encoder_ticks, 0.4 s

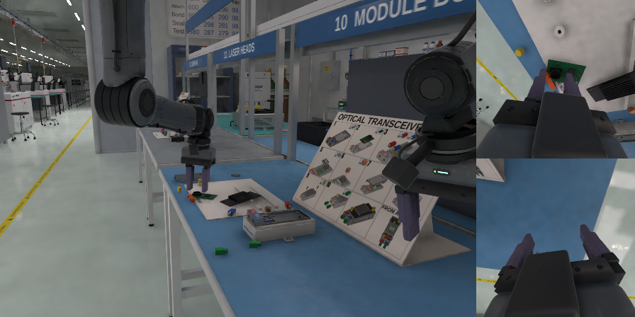R joints -28 35 -6 130 -63 -70 89, 258 -260 146, 26 -3 -97, 3 -100 4, 94. L joints -6 -1 34 90 4 -86 1, 305 473 33, -5 3 -100, 63 -77 -6, 38. Torso joints 610. Base. Camera -209 -427 341, 58 78 -21, 80 -60 0
1728,2444,1976,3526,1330,1256,3055,94,1976,2038,2440,3069,2095,1073,2057,38,610,0,0,2048

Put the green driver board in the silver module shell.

1728,2444,1976,3526,1330,1256,3055,94,1981,2039,2444,3042,2093,1097,2055,38,610,0,0,2048
